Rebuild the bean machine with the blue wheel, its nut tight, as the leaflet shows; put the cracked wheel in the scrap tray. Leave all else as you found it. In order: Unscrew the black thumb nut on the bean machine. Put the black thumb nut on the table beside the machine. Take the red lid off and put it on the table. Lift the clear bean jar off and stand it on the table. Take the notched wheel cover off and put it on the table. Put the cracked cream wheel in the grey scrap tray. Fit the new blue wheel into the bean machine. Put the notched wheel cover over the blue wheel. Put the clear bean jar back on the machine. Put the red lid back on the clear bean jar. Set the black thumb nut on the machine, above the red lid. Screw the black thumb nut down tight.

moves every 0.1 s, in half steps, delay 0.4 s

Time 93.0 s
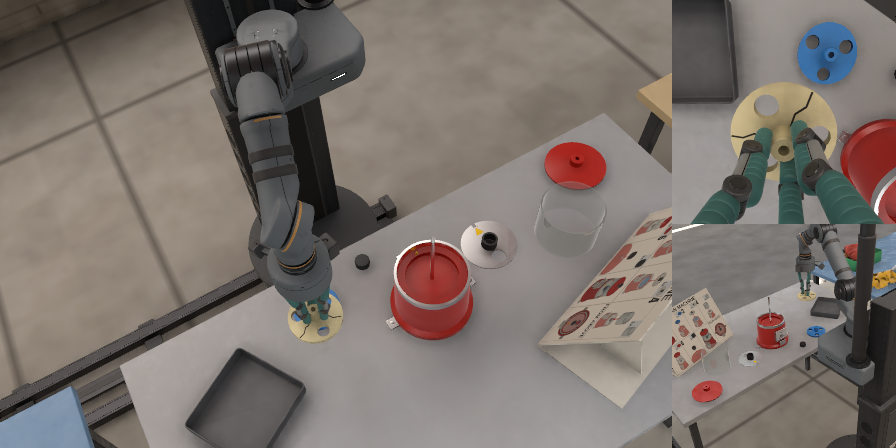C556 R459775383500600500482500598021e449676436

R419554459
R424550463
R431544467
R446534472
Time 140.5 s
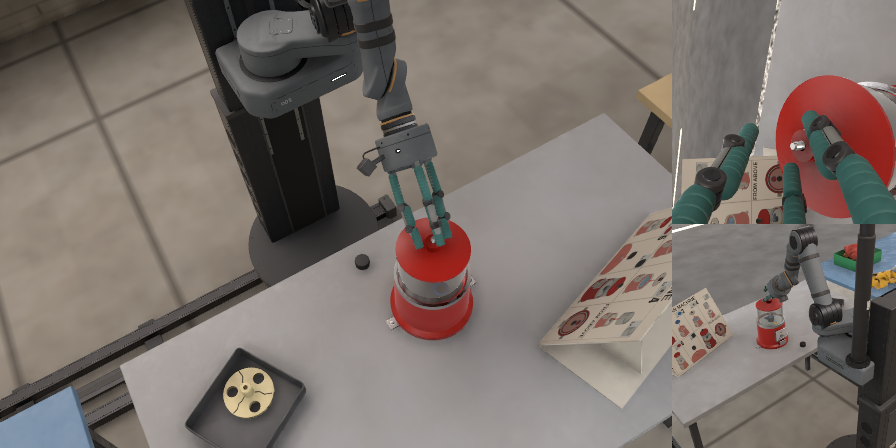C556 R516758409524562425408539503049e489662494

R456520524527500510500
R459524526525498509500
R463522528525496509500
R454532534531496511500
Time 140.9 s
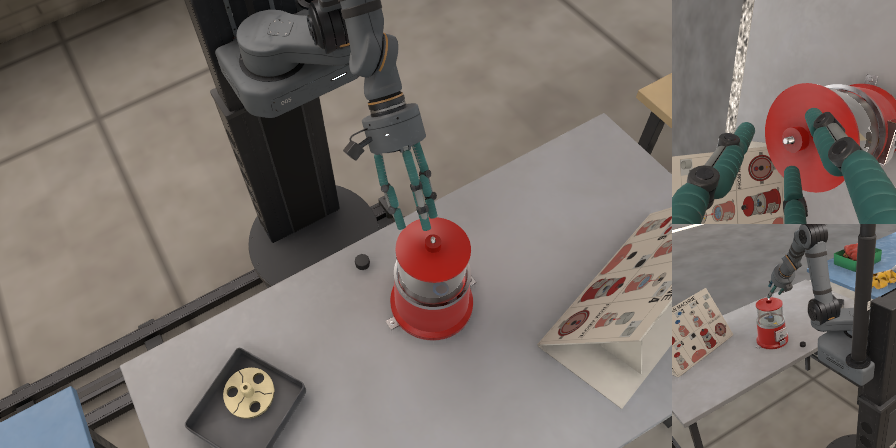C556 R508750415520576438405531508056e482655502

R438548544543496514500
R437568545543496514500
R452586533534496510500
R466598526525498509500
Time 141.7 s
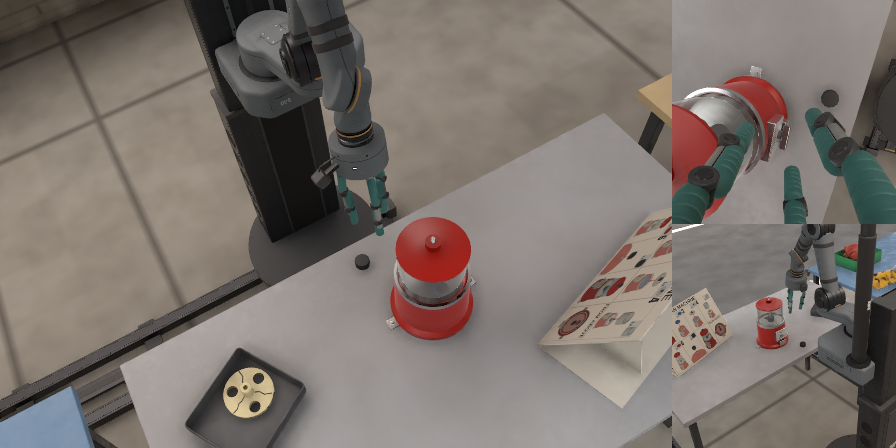C556 R487771429506598480401509514056e469654484

R481590514512498503500
R485576512508498503500
R490556505503500502500
R498534503
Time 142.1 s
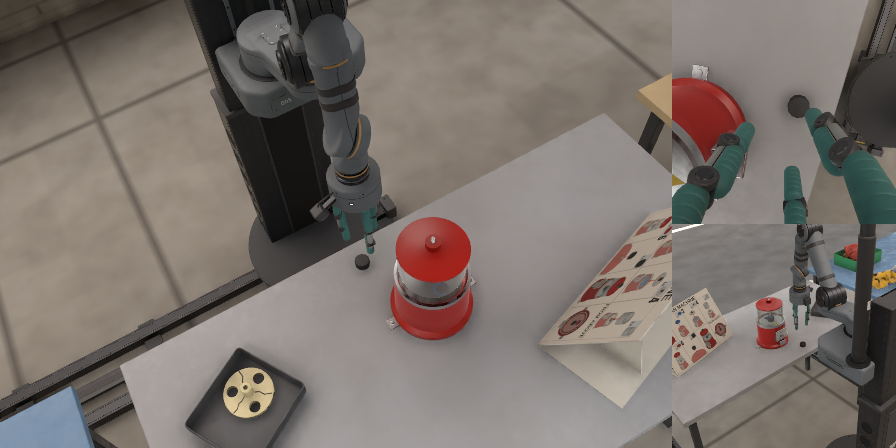C556 R481794434502600495401503514056e474663460

R502514501500500500500
hold
R500498500
hold
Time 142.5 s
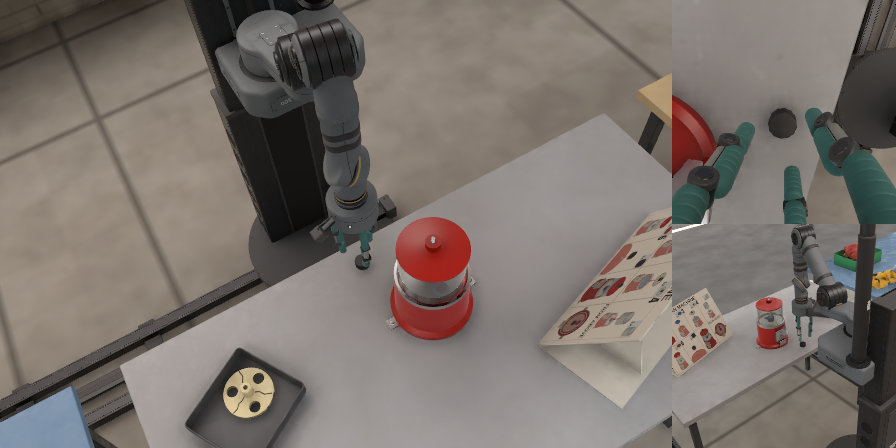C556 R479808435500600500401500513056e476676444

hold
R501528498
R504556498
R504556498
R501540498
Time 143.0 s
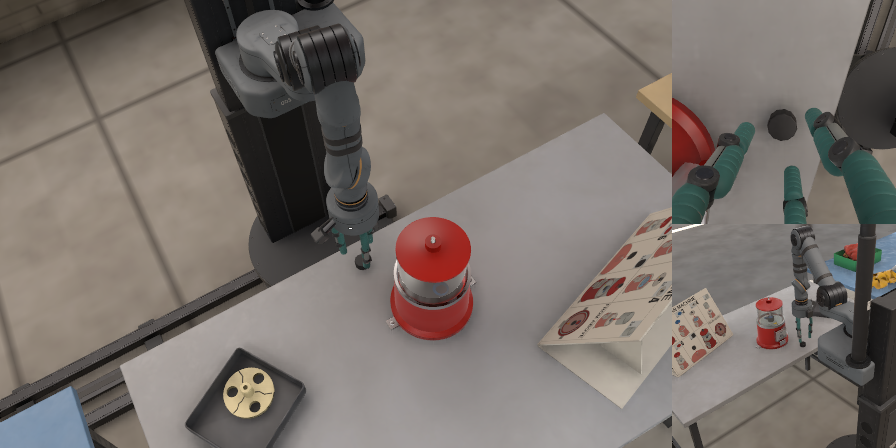C556 R479810436500600500401500513056e477678443

R499520502
R499506502
hold
R500500500500500500463
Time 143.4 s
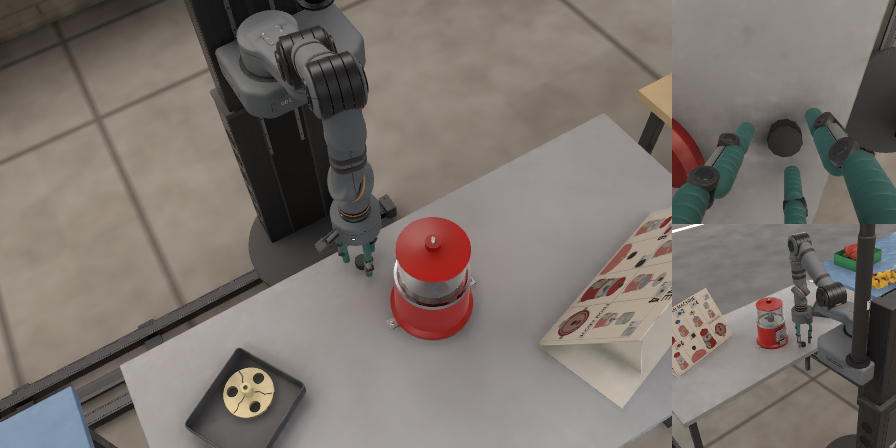C556 R479820435500600500401500513056e479686437

hold
hold
hold
hold
hold
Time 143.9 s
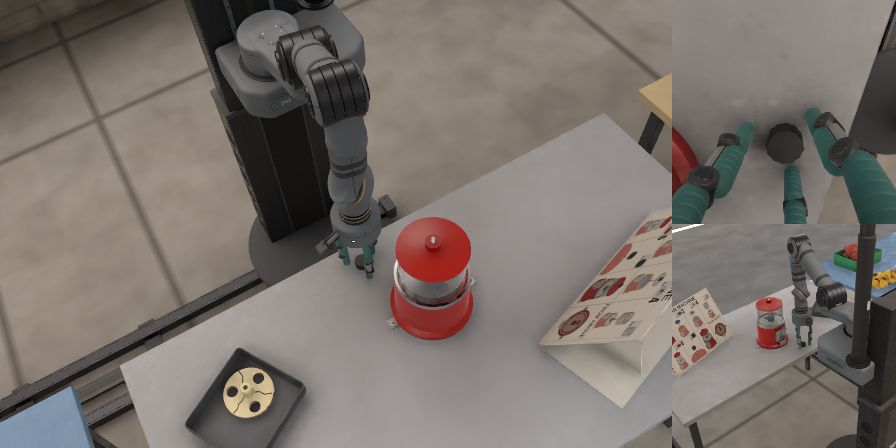C556 R479822435500600500401500513055e479689436

hold
hold
hold
hold
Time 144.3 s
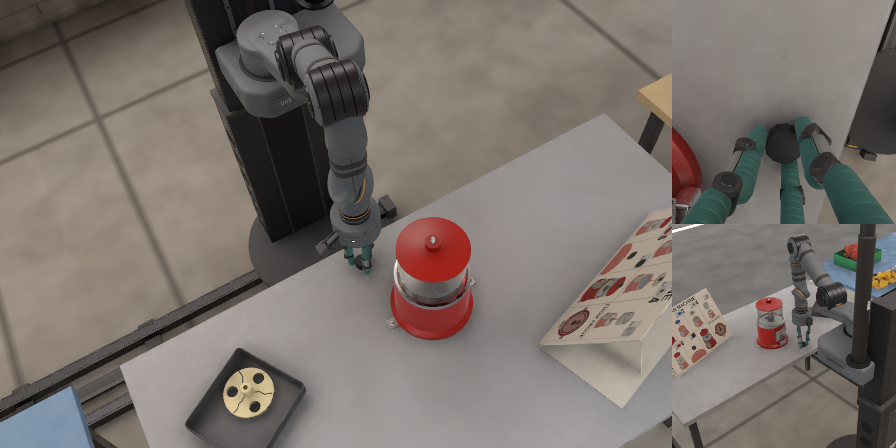C556 R479822435500600500401500513031e479689436

R502460497
R506422494500502500500
R508418495
R510430495500504500500e483438544
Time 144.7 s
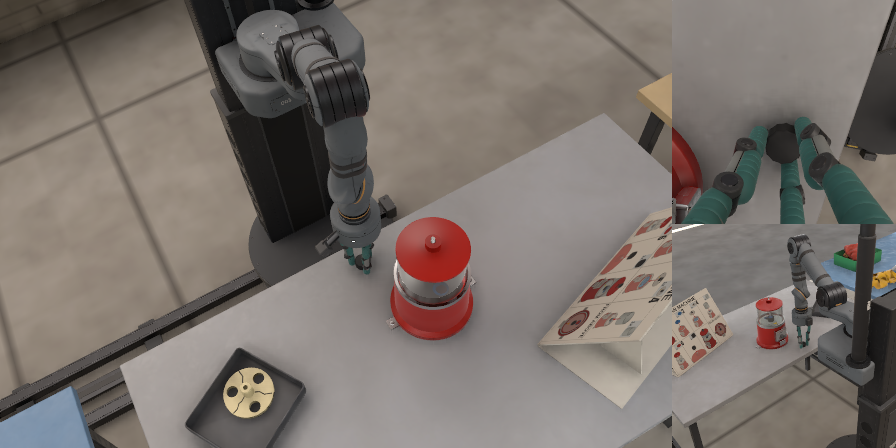C556 R479822435500600500401500513031e479689436

R512438493e484450540
R514428490502504501500
R519408486502506501500
R523396486500506500500
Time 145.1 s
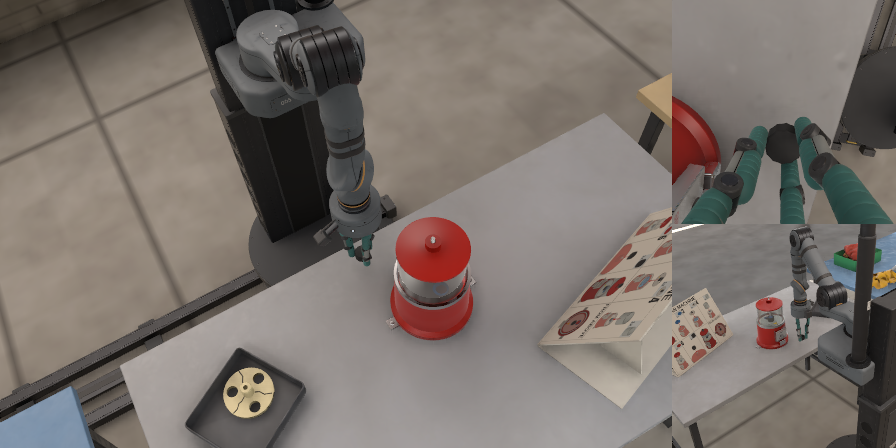C556 R480809434500600500401500514031e478677444

R524394485500506500500
R524394482501506498500
R524396482503506499500
R535404475502510501500
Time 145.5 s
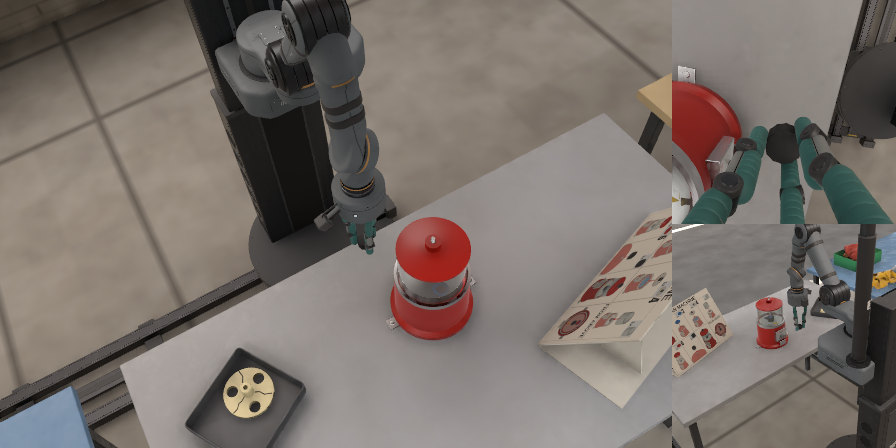C556 R483795433500600500402500517031e474665456

R552416464500516500500
R568434454500518500500
R579450444500522500500
R581466441500524500500
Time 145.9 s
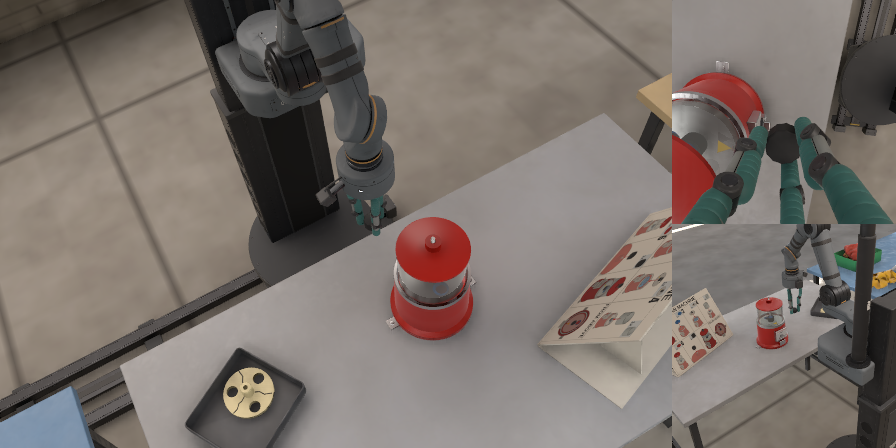C556 R488772429500600500402500522031e468657469

R579480444498522499500
R560500458498518499500
R538522475498510499500
R516526486498504499500
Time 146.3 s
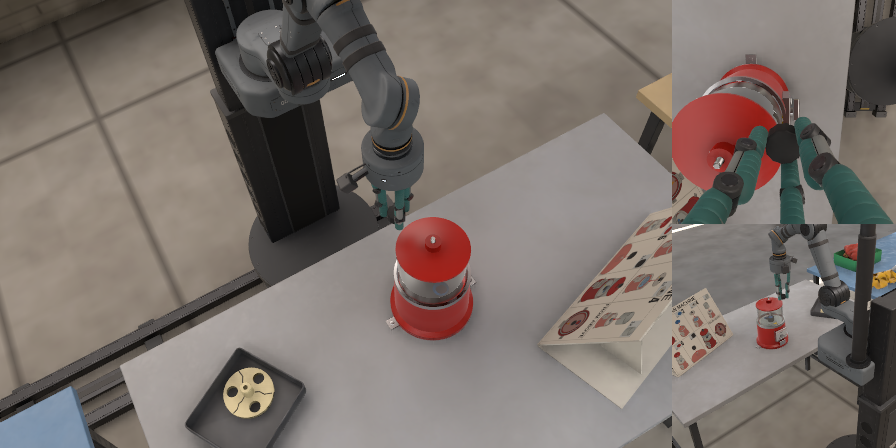C556 R502753419500600500407500536031e474660467

hold
R500502500
hold
hold
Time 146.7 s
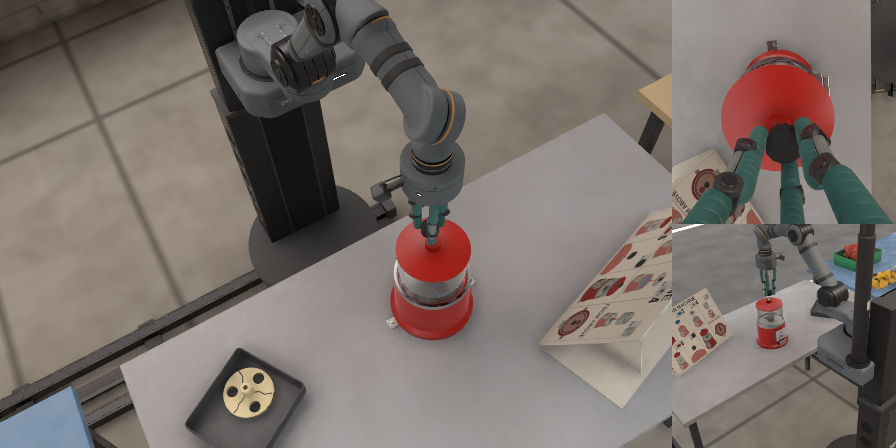C556 R515753410499600501412499548031e484667458

R500502500
R500504500
R500508500
R500510500
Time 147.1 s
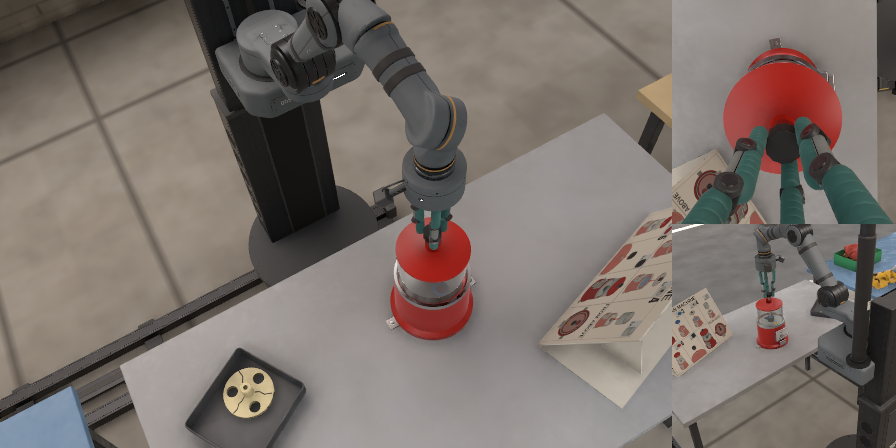C556 R515755410500600500412500548031e484668458

R500510500
R500512500
R500510500
hold
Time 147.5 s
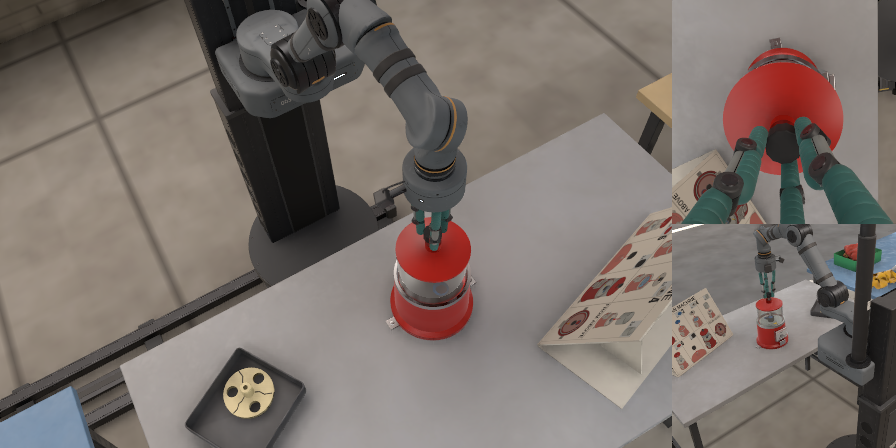C556 R515756410500600500412500548031e484668457

hold
R500504500501546503500
R500504500499592502500
R500504500499608502500
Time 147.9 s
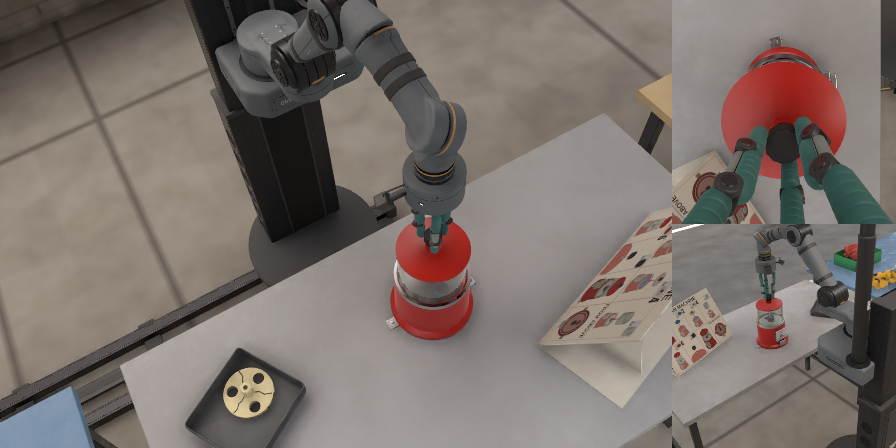C556 R515757410500600500412500548031e484668457

R500504500501608503500
R500504500501608503500
R500504500501608503500
R500504500501608503500
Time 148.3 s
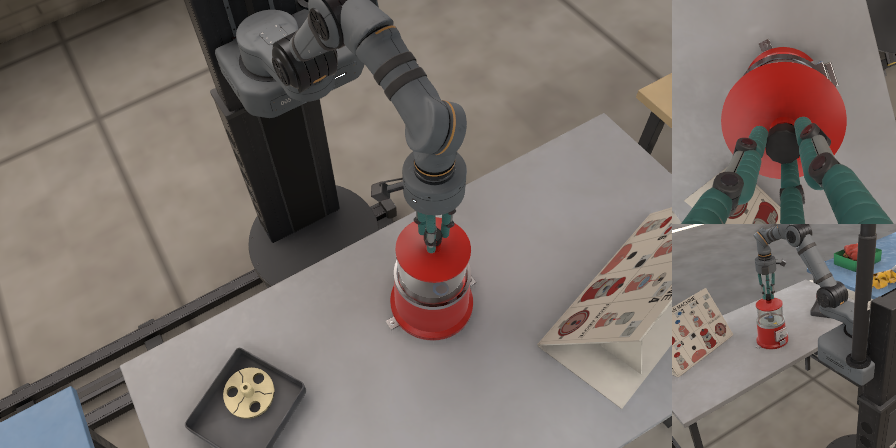C556 R515757410501600500433501574031e485668458

R500504500501610503500
R500504500501610503500e516508508
R500502500502608501500
R500502500502608501500
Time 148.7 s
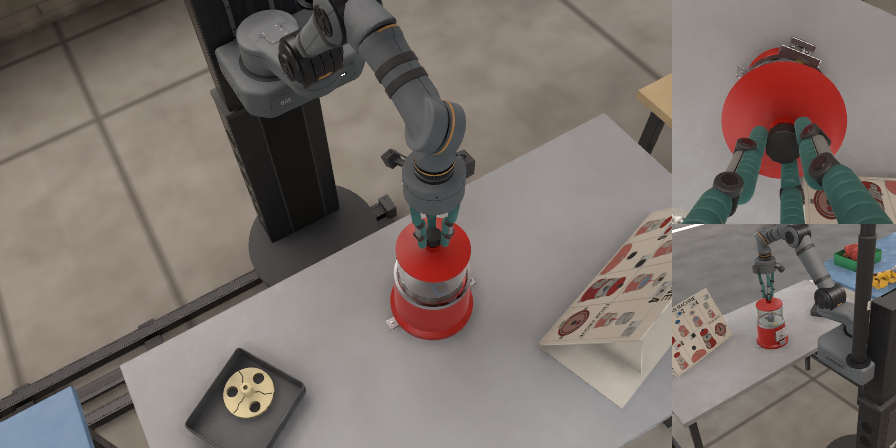C556 R515758410501600499509500600031e487668459

R500502500502608501500
R500502500502608501500
R500502500502608501500
R500502500502608501500
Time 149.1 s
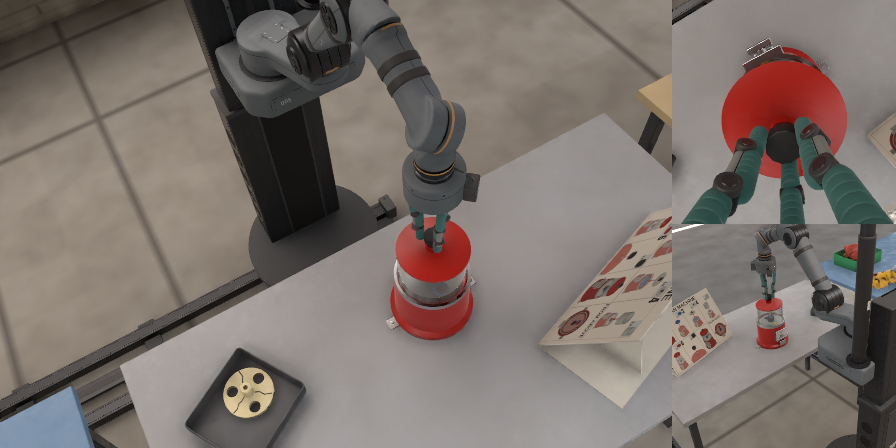C556 R515758410501600499579500561031e489669461

R500502500502608501500
R500502500502608501500
R500502500502608501500
R500502500502608501500
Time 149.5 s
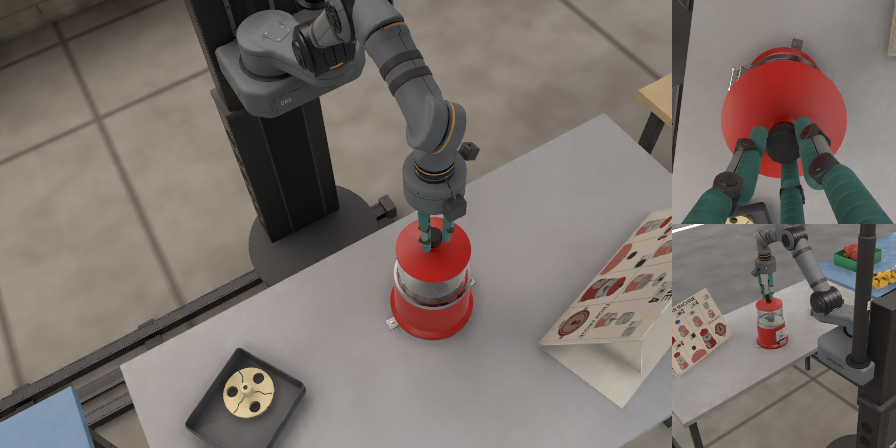C556 R515758410500600499599500484031e491670462

R500502500502608501500
R500502500502608501500e509516504
R500502500500606500500
R500502500500606500500
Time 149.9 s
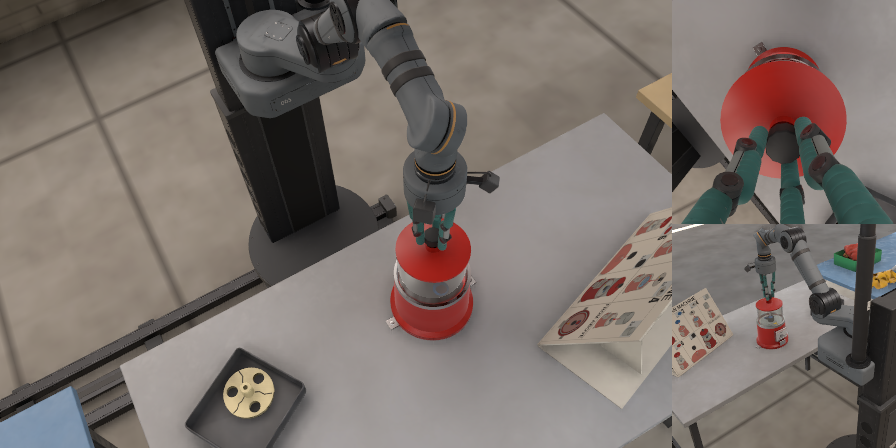C556 R515758410500600499555499416031e492672463

R500502500500608500500
R502502501500608500500
R502502501500600500500
R500502500500562500500
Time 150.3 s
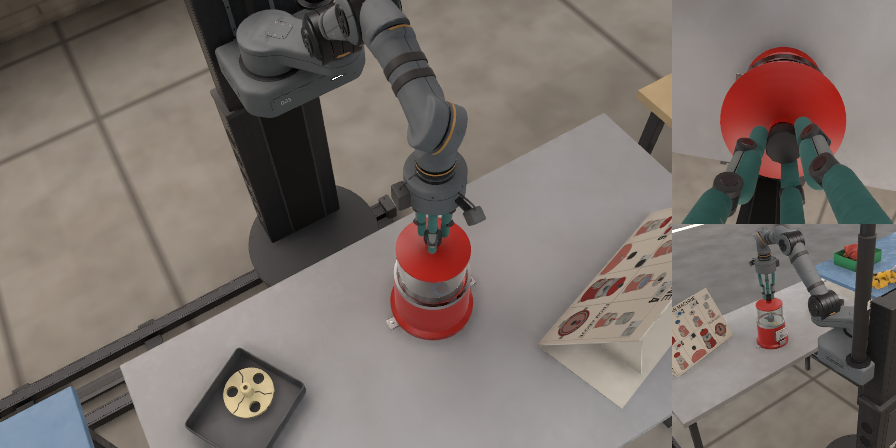C556 R515758410500600499476499403031e494674464

R500502500500522500500
hold
hold
R502502501500498500511
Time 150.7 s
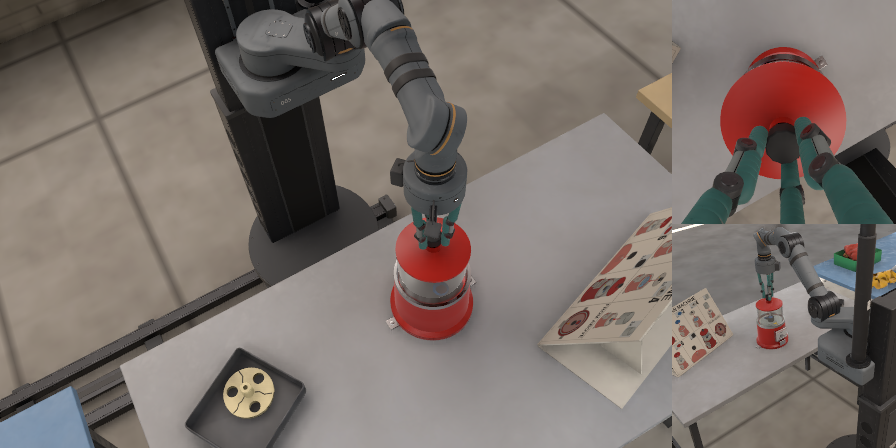C556 R515758410500600500414500449031e495676464

hold
hold
hold
R501498498500492500500
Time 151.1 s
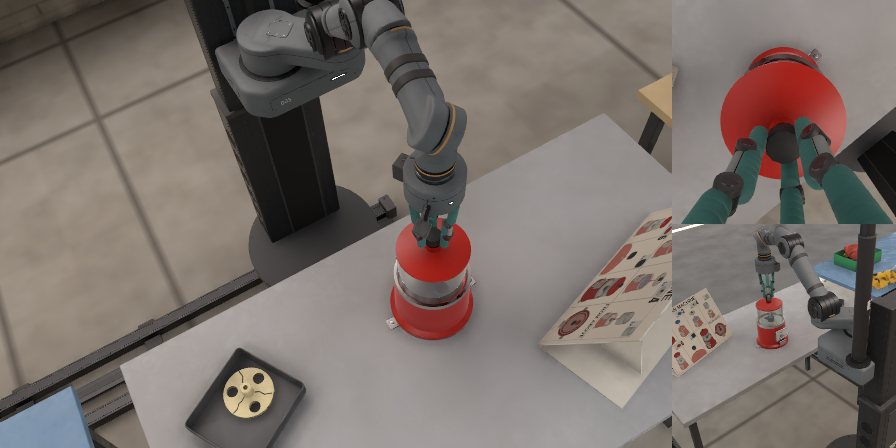C556 R515758410500600500409500458031e495677465

R501498498500454500500
R498498499500414500500
R497500501501396498500
R500500500501392498500
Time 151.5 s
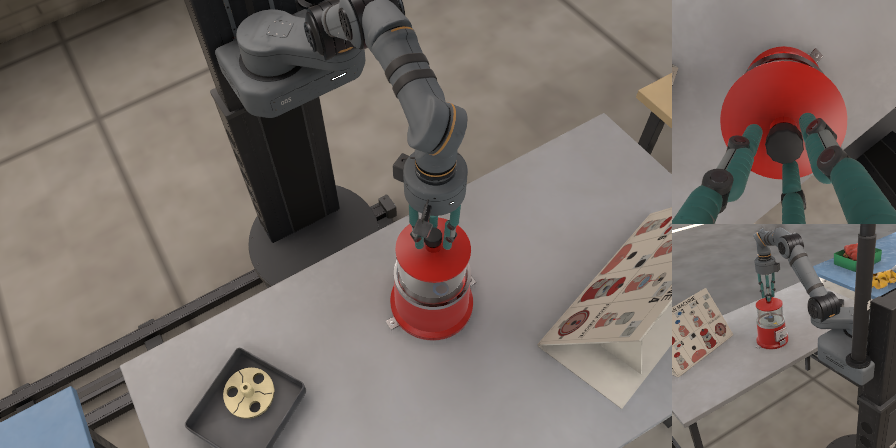C556 R515758410500600500409500458042e495677465

R500500500500392500500
R500500500500392500500
R500500500501392498500
R500500500501394498500
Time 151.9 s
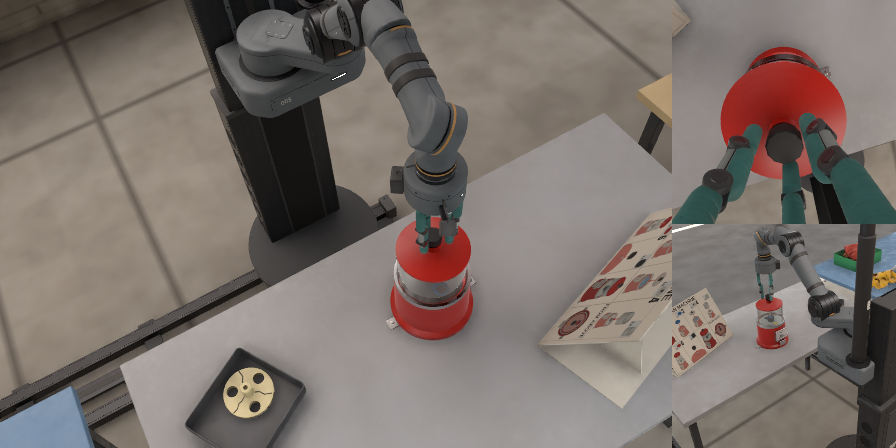C556 R515758410500600500444500417042e494675464

R498500499501394498500e494496498
R500500500501392498500
R500500500500392500500
R500500500500392500500
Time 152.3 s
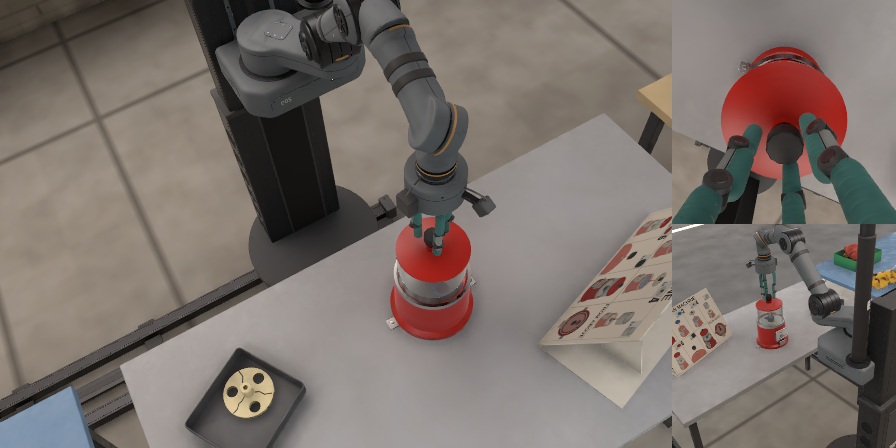C556 R516758410500600500524500403042e493673463

R500498500501392498500
R500500500501392498500
R500500500501394498500
R500500500501394498500
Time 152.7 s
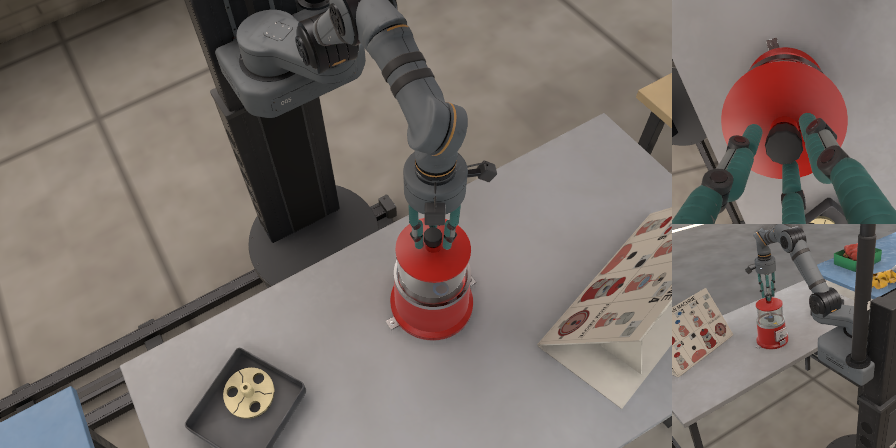C556 R515758410500600500587500451042e492671462

R500500500500392500500
R500500500500392500500
R500500500501392498500
R498500499501392498500
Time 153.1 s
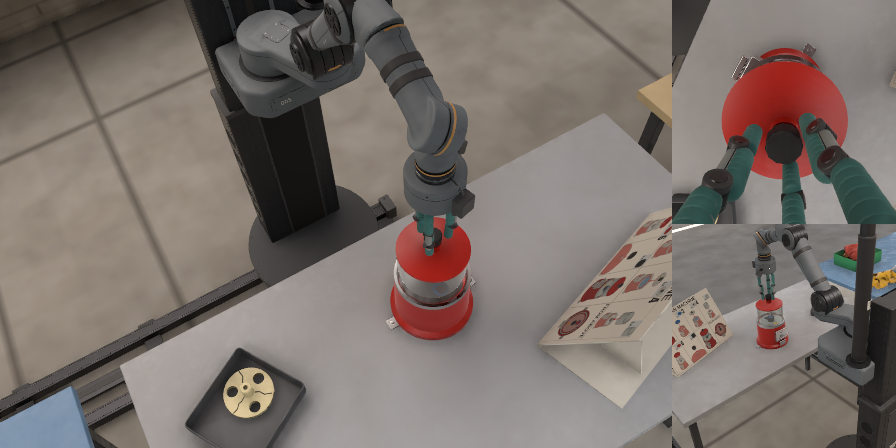C556 R515758410500600500598500521042e490670461

R497500501500394500500
R499500502500394500500
R502500501501392498500e498500496
R501500498501392498500
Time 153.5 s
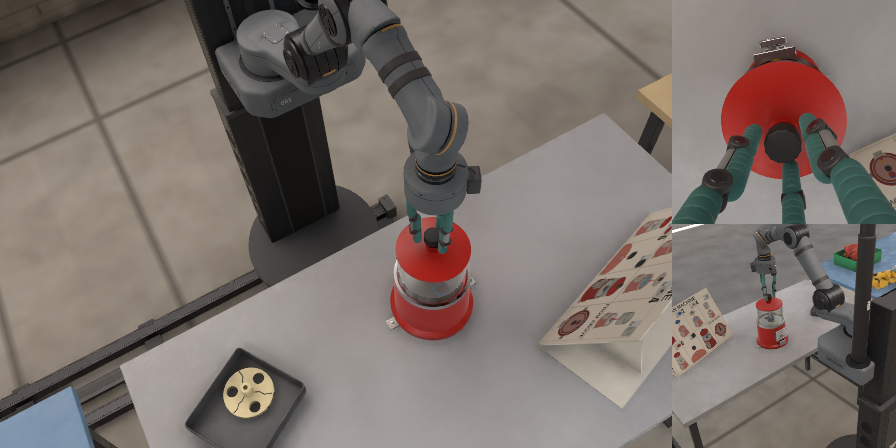C556 R516758410500600500542500591042e488669459

R500500500500392500500
R500500500500392500500
R500500500500394500500
R500500500500400500500
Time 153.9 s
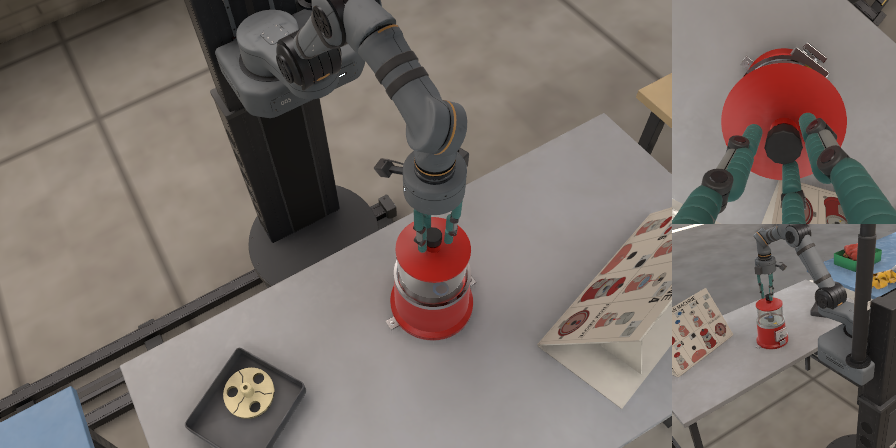C556 R515758410500600500462500593042e486668458

R500500500500438500500
R500500500501480498500
hold
R500500500500500500477
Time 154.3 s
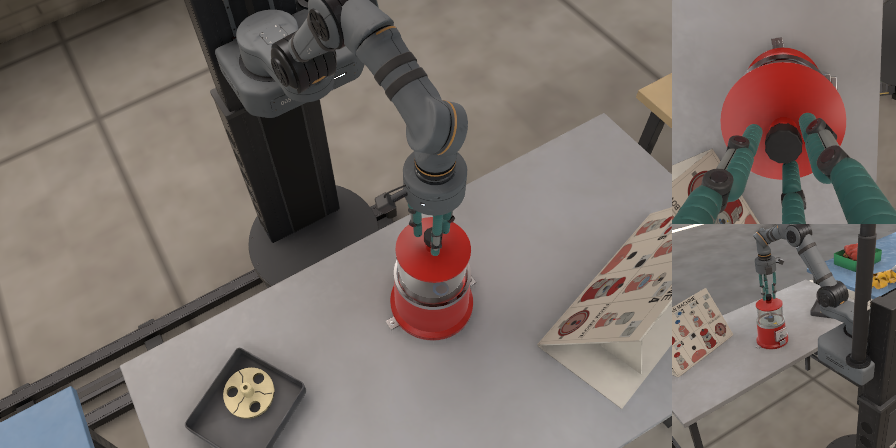C556 R515758410500600500411500545042e484668457

hold
R500500500
hold
hold
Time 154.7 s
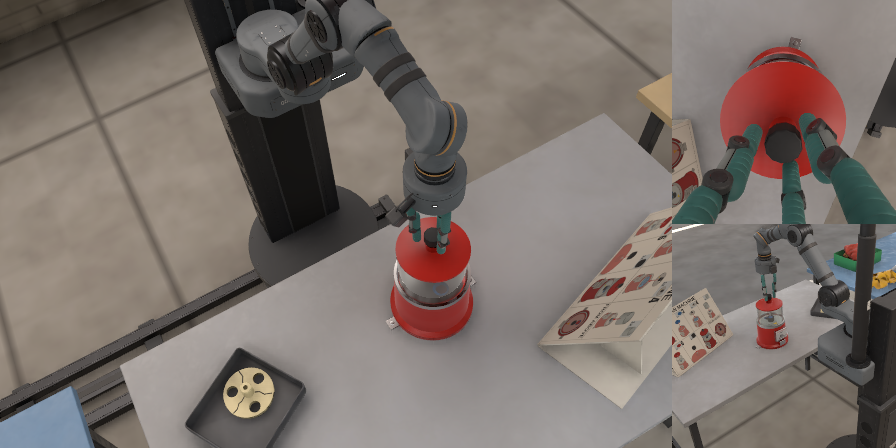C556 R515758410500600500400500509042e483668457

hold
R500500500500508500500
R500500500500546500500
R500502500500586500500
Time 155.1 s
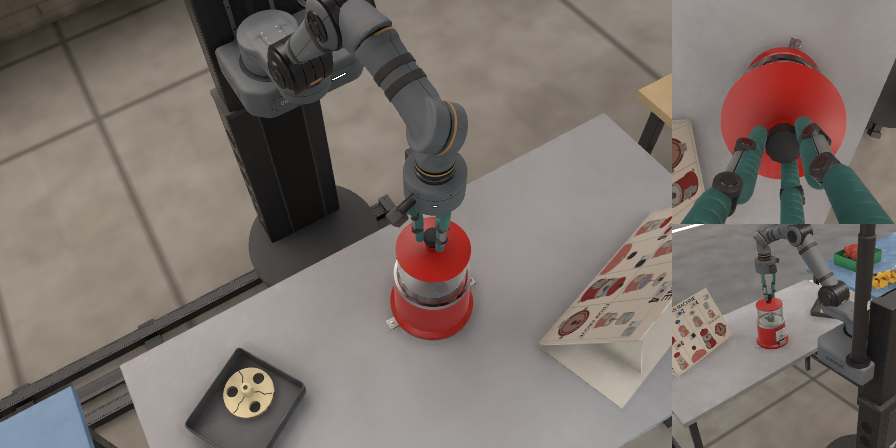C556 R516758410500600500400500508031e484668457

R500502500500604500500
R500502500500608500500
R500502500499608502500
R500502500501608503500
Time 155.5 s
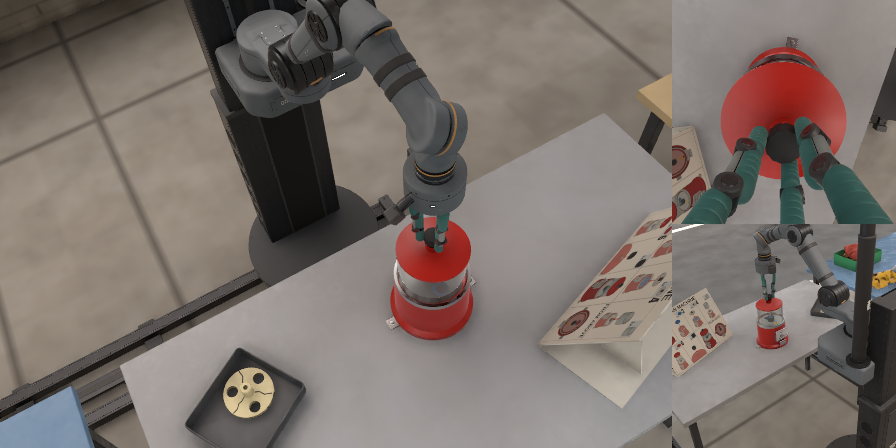C556 R515758410500600500403500523031e484668457

R500502500502608501500
R500502500499608502500
R500502500501608503500
R500502500502608501500
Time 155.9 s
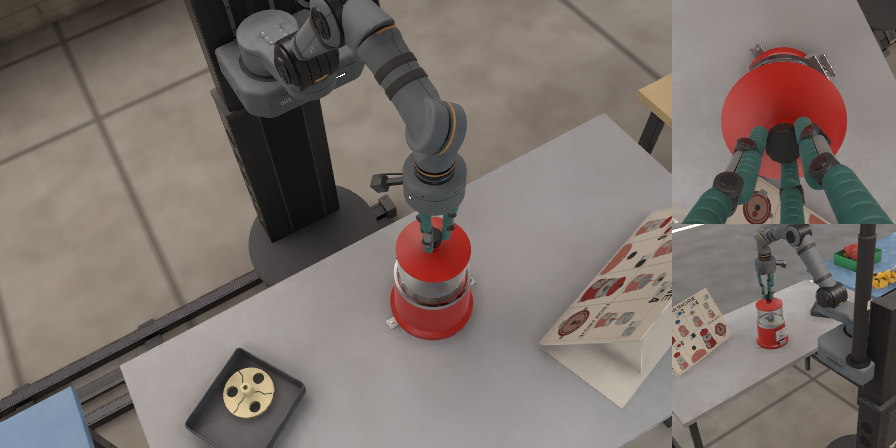C556 R515758410500600500450500586031e485668458

R500502500502608501500e515508510
R500502500501608503500
R500502500501606503500
R500502500502606501500
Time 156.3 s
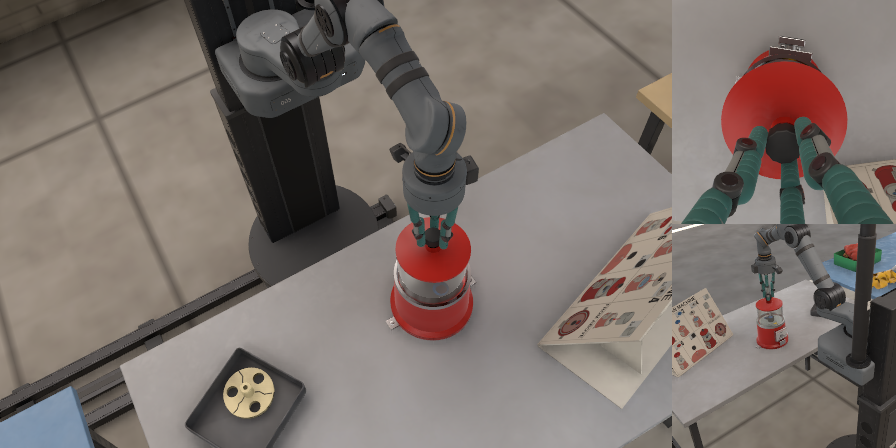C556 R515758410500600500529500596031e487668459

R500502500502608501500
R500502500502608501500
R500502500502608501500
R500502500502608501500
